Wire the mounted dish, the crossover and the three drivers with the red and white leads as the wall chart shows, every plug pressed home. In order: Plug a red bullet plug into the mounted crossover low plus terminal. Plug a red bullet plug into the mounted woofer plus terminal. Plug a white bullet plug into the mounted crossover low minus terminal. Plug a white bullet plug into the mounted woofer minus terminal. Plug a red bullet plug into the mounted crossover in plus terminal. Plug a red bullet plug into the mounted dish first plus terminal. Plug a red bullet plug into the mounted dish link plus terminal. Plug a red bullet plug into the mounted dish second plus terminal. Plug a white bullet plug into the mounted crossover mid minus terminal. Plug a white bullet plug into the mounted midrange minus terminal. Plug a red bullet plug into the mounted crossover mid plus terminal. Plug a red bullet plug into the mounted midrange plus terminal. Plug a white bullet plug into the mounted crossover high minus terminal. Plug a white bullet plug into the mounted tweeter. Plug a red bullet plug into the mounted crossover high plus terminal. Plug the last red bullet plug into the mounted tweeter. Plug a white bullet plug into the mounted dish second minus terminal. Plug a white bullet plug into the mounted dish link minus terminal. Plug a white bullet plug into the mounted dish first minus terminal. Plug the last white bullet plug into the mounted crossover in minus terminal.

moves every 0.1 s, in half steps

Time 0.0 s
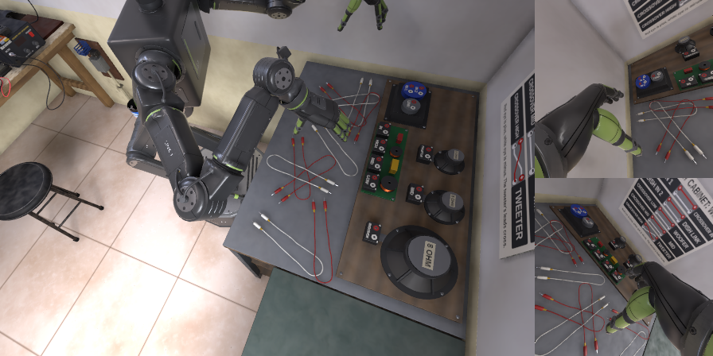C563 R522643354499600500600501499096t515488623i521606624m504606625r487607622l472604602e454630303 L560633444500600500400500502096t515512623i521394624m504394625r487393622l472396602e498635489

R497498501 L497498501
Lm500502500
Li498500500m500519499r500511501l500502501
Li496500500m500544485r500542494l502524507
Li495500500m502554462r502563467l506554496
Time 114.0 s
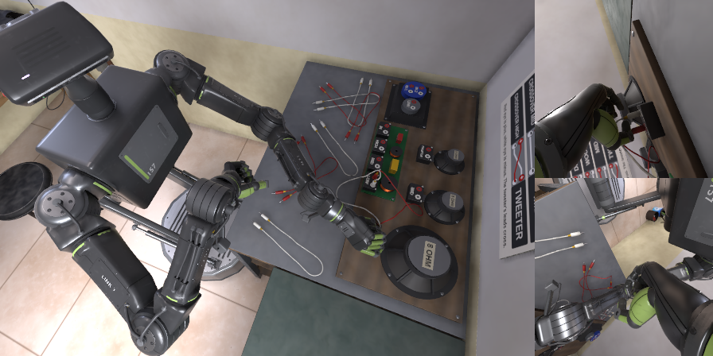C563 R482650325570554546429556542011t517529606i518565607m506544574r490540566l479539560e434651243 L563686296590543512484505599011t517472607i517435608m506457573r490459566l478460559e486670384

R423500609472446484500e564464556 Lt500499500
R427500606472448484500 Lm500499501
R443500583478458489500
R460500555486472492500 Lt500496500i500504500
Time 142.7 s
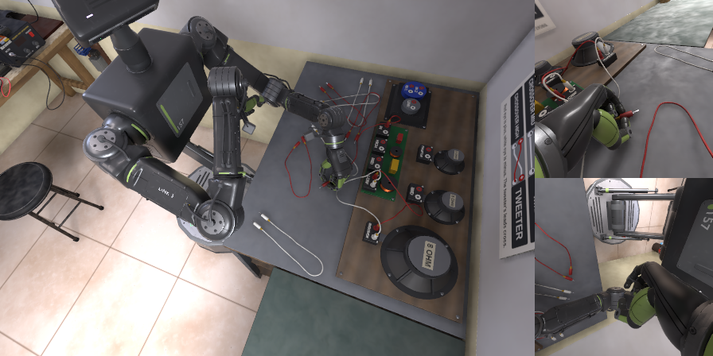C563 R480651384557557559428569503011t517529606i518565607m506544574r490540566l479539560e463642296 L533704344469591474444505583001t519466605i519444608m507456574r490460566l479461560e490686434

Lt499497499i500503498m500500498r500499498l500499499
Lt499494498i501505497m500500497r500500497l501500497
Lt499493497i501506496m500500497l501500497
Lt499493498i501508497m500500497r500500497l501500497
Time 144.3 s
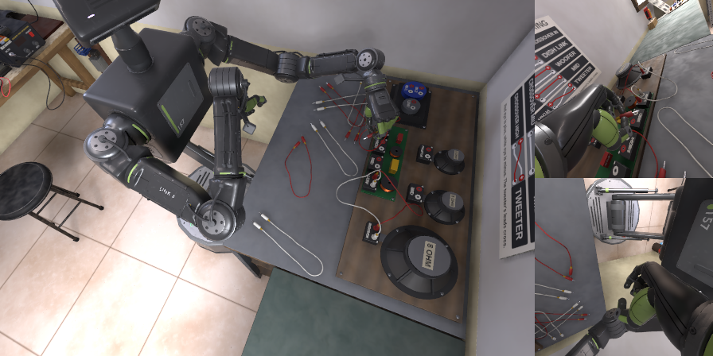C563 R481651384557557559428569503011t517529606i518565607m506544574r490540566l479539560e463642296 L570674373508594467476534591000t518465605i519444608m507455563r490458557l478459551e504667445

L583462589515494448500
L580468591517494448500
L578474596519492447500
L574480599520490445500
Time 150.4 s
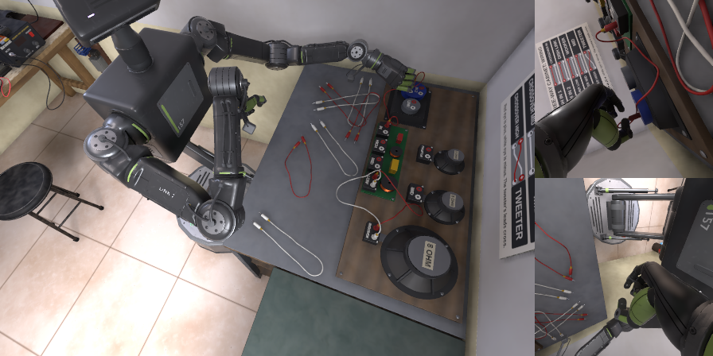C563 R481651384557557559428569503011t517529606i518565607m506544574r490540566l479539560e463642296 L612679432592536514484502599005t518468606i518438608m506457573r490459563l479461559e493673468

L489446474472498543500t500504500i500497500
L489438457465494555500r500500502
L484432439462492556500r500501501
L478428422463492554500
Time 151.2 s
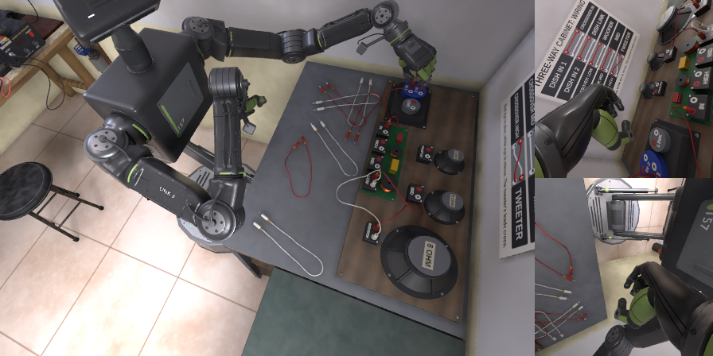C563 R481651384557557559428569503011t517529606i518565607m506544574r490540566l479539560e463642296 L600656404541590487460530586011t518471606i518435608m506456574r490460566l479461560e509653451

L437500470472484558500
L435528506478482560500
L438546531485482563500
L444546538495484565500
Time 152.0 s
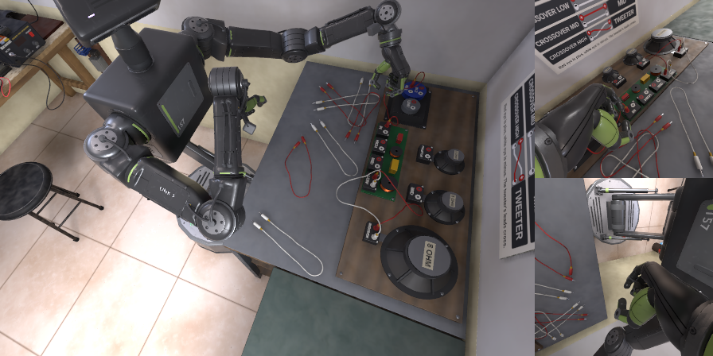C563 R481651384557557559428569503011t517529606i518565607m506544574r490540566l479539560e463642296 L577666407468592476429494570011t518471606i518435608m506456574r490460566l479461560e510651451

hold
hold
hold
B500499500
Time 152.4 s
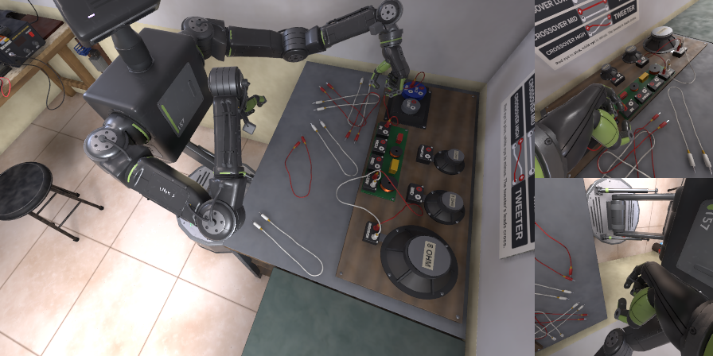C563 R481651384557557559428569503011t517529606i518565607m506544574r490540566l479539560e463642296 L577666407466591476429492570011t518471606i518435608m506456574r490460566l479461560e510650451

B500491500
B500480500
B500473500
B500478500
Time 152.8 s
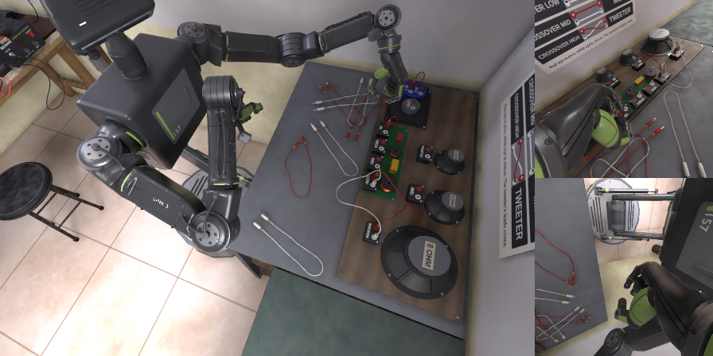C563 R477651375557557559428569503011t517529606i518565607m506544574r490540566l479539560e460642289 L574666398467591477429492570011t518471606i518435608m506456574r490460566l479461560e507650444

hold
L502502512
L504502517497500501500
hold
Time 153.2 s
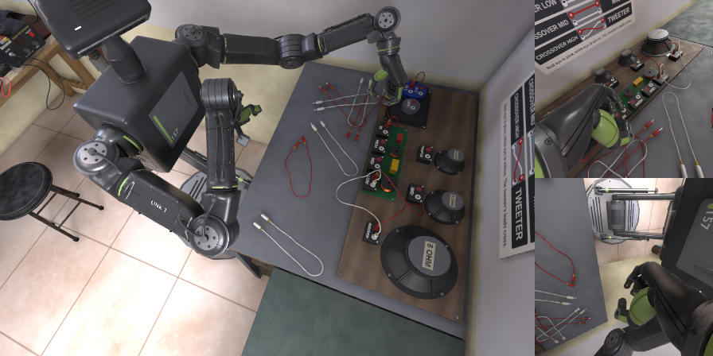C563 R478651376557558559428569502011t517529606i518565607m506544574r490540566l479539560e460642287 L574666399466591476429492570011t518471606i518435608m506456574r490460566l479461560e506650442

hold
hold
hold
hold
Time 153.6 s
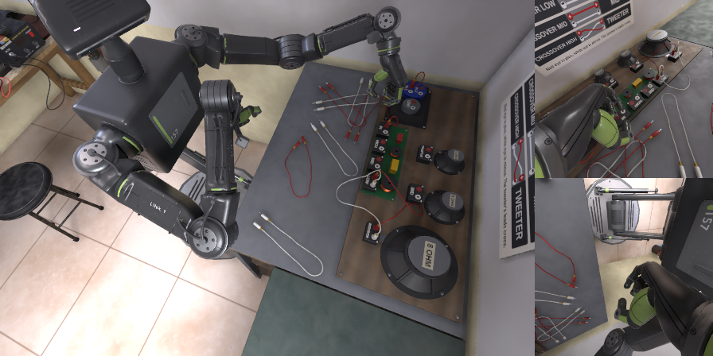C563 R477651375557557559428569503011t517529606i518565607m506544574r490540566l479539560e459642287 L574666398466591476429492570011t518471606i518435608m506456574r490460566l479461560e507650442

hold
hold
L494520498496496500500
L493548497492494503500
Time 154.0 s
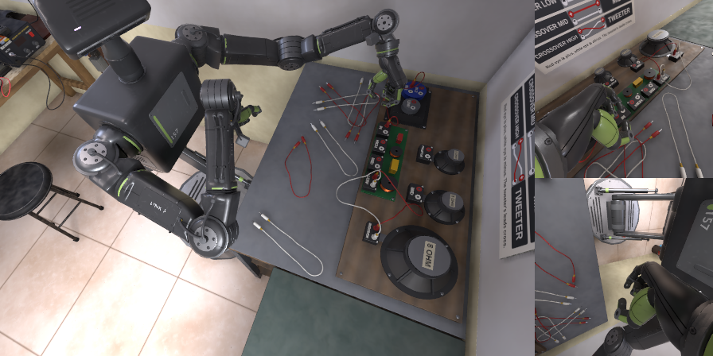C563 R477651375557557559428569503011t517529606i518565607m506544574r490540566l479539560e459642287 L573669398466590474428493569011t518471606i518435608m506456574r490460566l479461560e506652442

L493580501496496500500
L496594505501500496500
L496582505505502498500
L496550500504502500500
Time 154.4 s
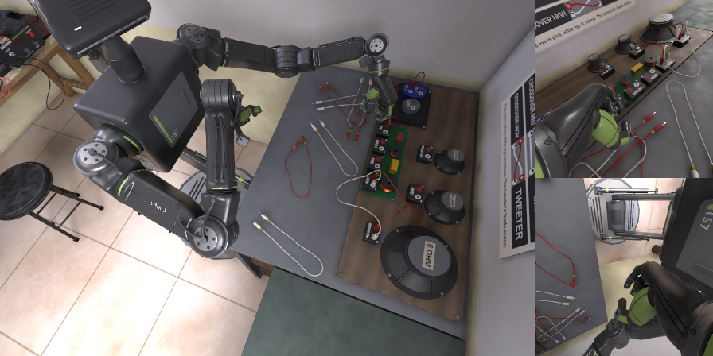C563 R477651375557557559428569503011t517529606i518565607m506544574r490540566l479539560e459642287 L573687399467591474427493568011t518471606i518435608m506456574r490460566l479461560e502661444

L496524499
L498508499503502499500
L498500499
hold
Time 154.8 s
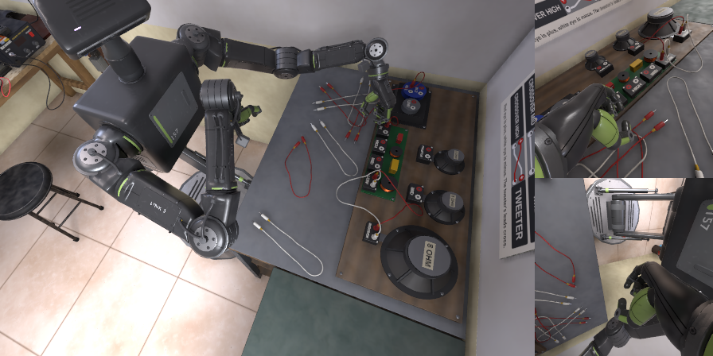C563 R477651375557557559428569503011t517529606i518565607m506544574r490540566l479539560e459642287 L573689399467591476428492569011t518471606i518435608m506456574r490460566l479461560e502662443

hold
L497496501
hold
hold
hold
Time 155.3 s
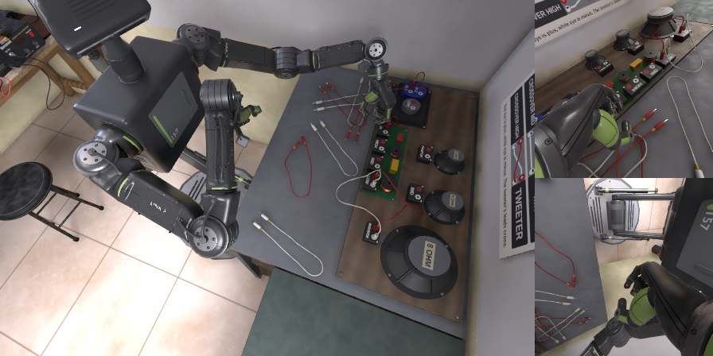C563 R477651375557557559428569503011t517529606i518565607m506544574r490540566l479539560e459642287 L573689399467591476428492569011t518471606i518435608m506456574r490460566l479461560e502662443

L480512479497482497500t500495500i500506500
L460528460494466493500
L450536454493458491500i501506500
L453532457493460491500t500498500i501506500
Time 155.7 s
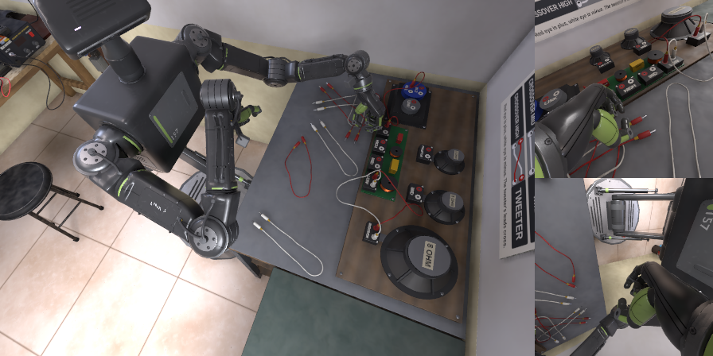C563 R477651375557557559428569503011t517529606i518565607m506544574r490540566l479539560e459642287 L566695391479592466413498550003t518467607i518441608m506456574r490460566l479461560e493676448

L468530472493476495500i501506500
L487530488t500498500i501506499
L499526497t500497500
L498522499t500496500
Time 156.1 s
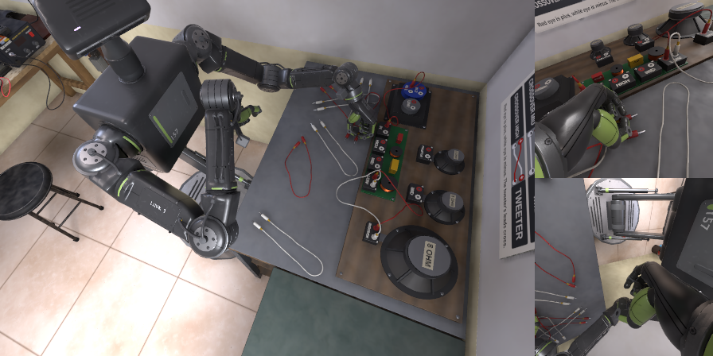C563 R477651375557557559428569503011t517529606i518565607m506544574r490540566l479539560e459642287 L564702389482591462410500543000t518464607i520448608m506456574r490460566l479461560e486683449

L498510499t500496500i500502500
L496506499t500500499i500501500
L493506486t500498498i500503499m500500498r500500498l500500499
L485506472m500500497r500500497l500500498
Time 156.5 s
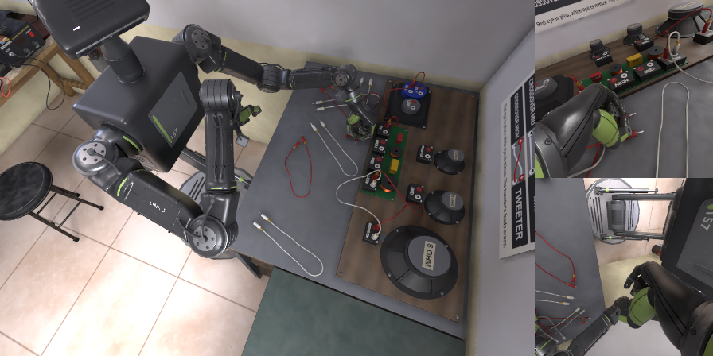C563 R477651375557557559428569503011t517529606i518565607m506544574r490540566l479539560e459642287 L564702387482591462410500543000t518463605i520451606m506456573r490460565l479461559e486683449

L481504467t500496499i500502500m500500497l500500497
L479502466i500502500m500500497r500500497
L481502467t500496499r500499498l500499498
L484496470m500500498
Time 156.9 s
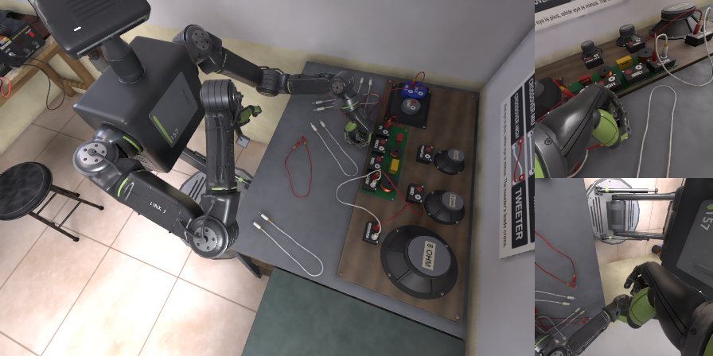C563 R477651375557557559428569503011t517529606i518565607m506544574r490540566l479539560e459642287 L560703381482591463410500543000t518462606i520451607m506456570r490460562l478460556e485685446

L489494485t500498499i500500499m500501500l501500500
L496490499t500501500i499494500m500500502r500500502l500500502
L500484504t500509501i498485501r500501504
L500474504i498486501m500500502r500501503l500500502
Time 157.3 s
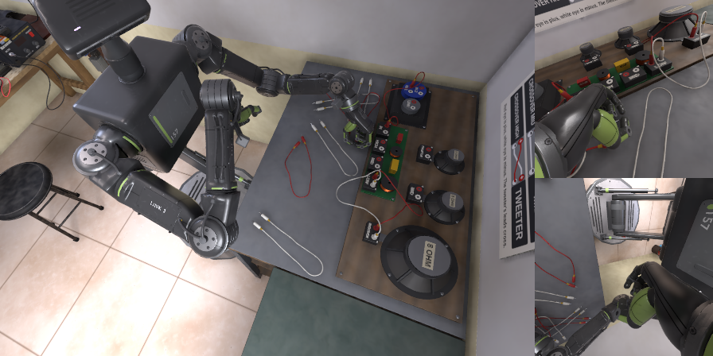C563 R477651375557557559428569503011t517529606i518565607m506544574r490540566l479539560e459642287 L560701380482591463410500544003t518467606i518440607m506456571r491460565l478460558e485685445

L505468515t500507501m500500502r500500502
L513464527t500503500m500500502l500500501
L516464535m500500502
L517464537
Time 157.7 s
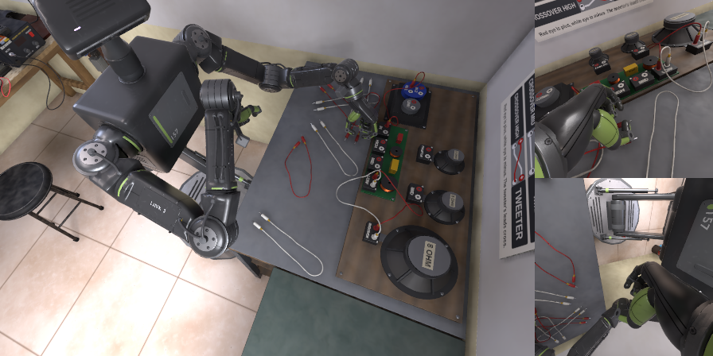C563 R477651375557557559428569503011t517529606i518565607m506544574r490540566l479539560e459642287 L563694386482591463410500544010t518471606i517435608m506456574r491460566l478460559e488681447

L514466534l501501501
L512470529
L507480520
L503490510
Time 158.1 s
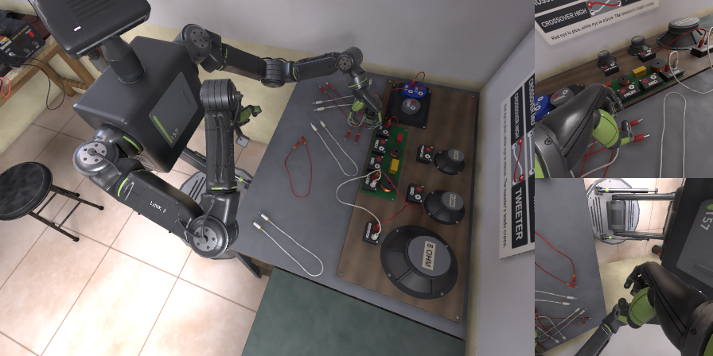C563 R477651375557557559428569503011t517529606i518565607m506544574r490540566l479539560e459642287 L565689391482591463410500544011t518471606i517435608m506456574r491460566l479461560e490678450

hold
L498496499
L498496499
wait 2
L481516503498506495500
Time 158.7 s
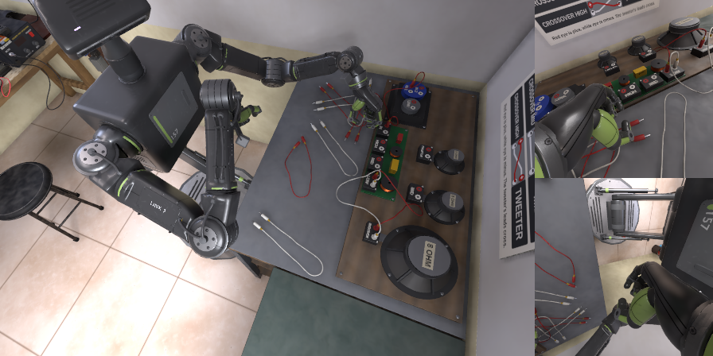C563 R477651375557557559428569503011t517529606i518565607m506544574r490540566l479539560e459642287 L565689392482591462410501544011t518471606i517435608m506456574r491460566l479461560e490678450

L467534508496512490500
L459542510494514487500
L460540508494514489500
L473540504496508494500
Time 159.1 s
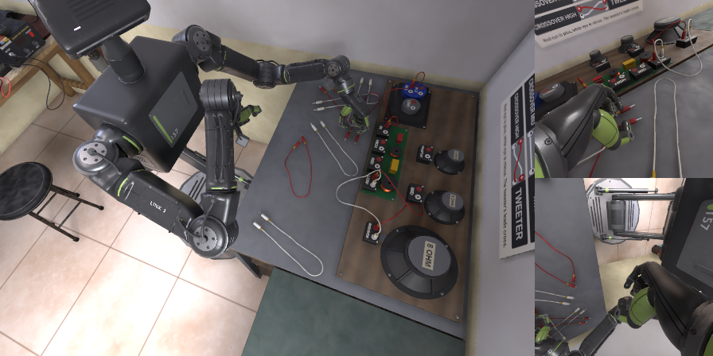C563 R477651375557557559428569503011t517529606i518565607m506544574r490540566l479539560e459642287 L557699394486591461415510552011t518471606i517435608m506456574r491460566l479461560e481684455

L487536501
L494528500
L496522499t500495500i501505500
L498514499
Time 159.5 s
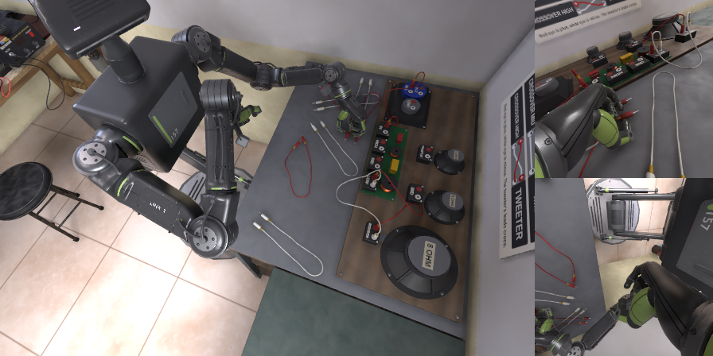C563 R477651375557557559428569503011t517529606i518565607m506544574r490540566l479539560e459642287 L557703394487591459415511552007t518469606i518437608m506456574r491460566l479461560e478687456

L496516499
Li500504500
Lt500499500i500504501
L494516498503502503500t500498500
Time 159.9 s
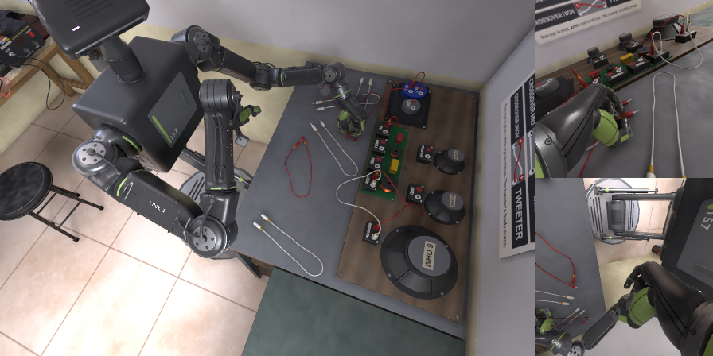C563 R477651375557557559428569503011t517529606i518565607m506544574r490540566l479539560e459642287 L557703394488590459416512552001t518466606i519443607m506456574r491460566l479461560e478687456

Lt500497500i500503501
Lt500501500i499499501
L496514499t500498498i500502499m500500499r499500499l500500499
Lt501495496i501505497m500500497r499500497l500500497
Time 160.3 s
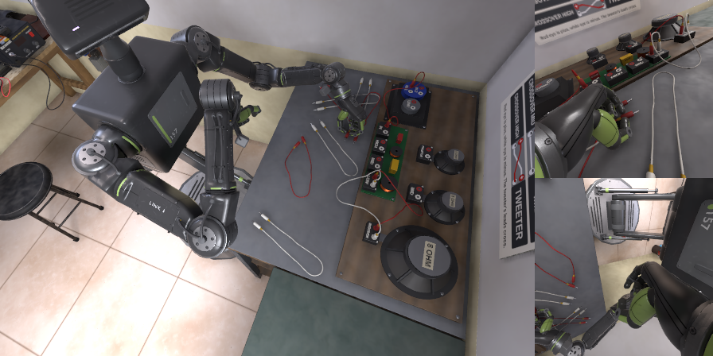C563 R477651375557557559428569503011t517529606i518565607m506544574r490540566l479539560e459642287 L557703394488590459416513553000t518465606i519444606m506456573r490460565l479461559e478687456

Lt501492496i501506497r500500497
L496510499503502503500m500500497r500500497l501500497
L496486500505506493500i501506498m500500497r500500497l501499497
L496452500507514481500t501492496i501507498m500500497r500500497
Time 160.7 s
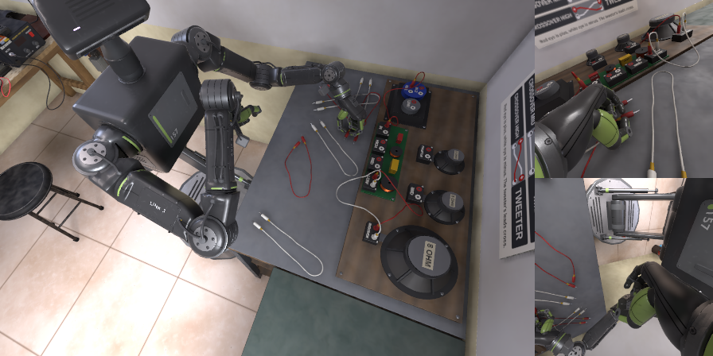C563 R477651375557557559428569503011t517529606i518565607m506544574r490540566l479539560e459642287 L557702394490592461418515555000t518465606i519444607m506456569r490460561l479460555e478687457

L498402506510522465500i501506498m500500497r500500497l500500498
L497370512512528453500t500496498i500504498m500500497r500499497l500500498
L496360516513530447500i500503498m500500497
L499360519514530443500t500497499m500500497l500499499
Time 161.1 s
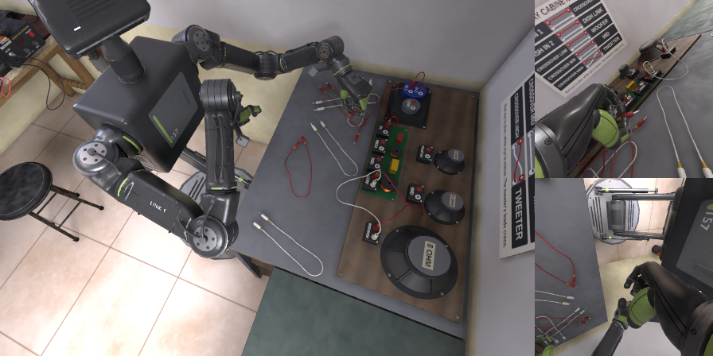C563 R477651375557557559428569503011t517529606i518565607m506544574r490540566l479539560e459642287 L558676397517594469440534572000t518465606i519444608m507456565r490459558l479460553e482680463

L502364522516528444500t500496498m500499498r500499499l500499499
L503366525516526444500t500495498i501505497e527454519
L502368527519526443500m500499499r500499499l500499499e526454515
L504368527519524443500t500493497i501506496
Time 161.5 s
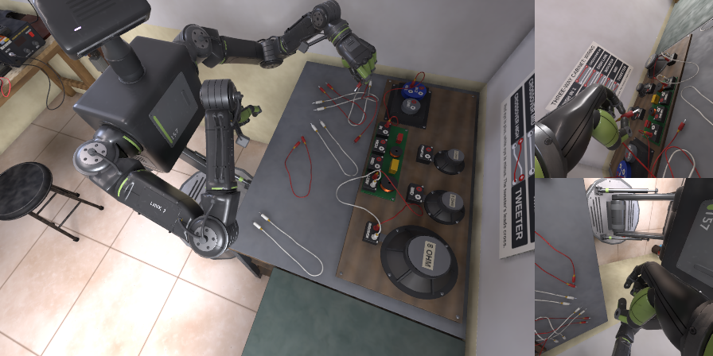C563 R477651375557557559428569503011t517529606i518565607m506544574r490540566l479539560e459642287 L560647403550583475472542586001t518465606i519444607m507455563r490458557l478459552e487670467

L503368529520520441500i501507496r499499499l500499499
L503370529520520441500t501492496i502508496
L504372527521518442500
L504372527521516442500t501491495i502508495r500499499
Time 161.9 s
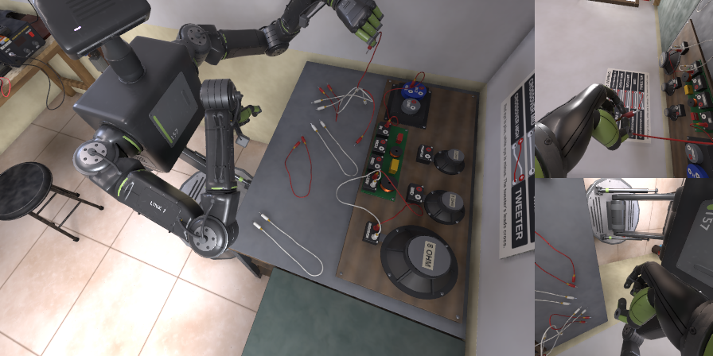C563 R477651375557557559428569503011t517529606i518565607m506544574r490540566l479539560e459642287 L562619410578559477502534594001t518465606i520444608m507455563r490458556l478458551e492658470

L505370526522514440500t500491496
L504370523525512439500
L501370518525508439500
L501376513521508442500
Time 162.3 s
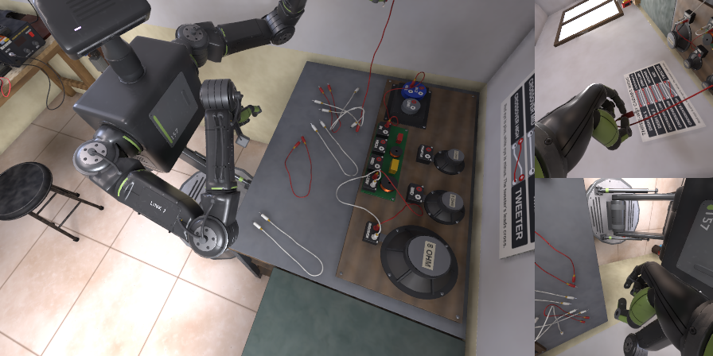C563 R477651375557557559428569503011t517529606i518565607m506544574r490540566l479539560e459642287 L564590415595524478520511597000t518465607i520444608m507455563r490457556l478458551e497646470

L501400509516506455500
L499434504512502470500
L497466501507500483500t501493497i500507496
Lt500495498i499505497m500500499
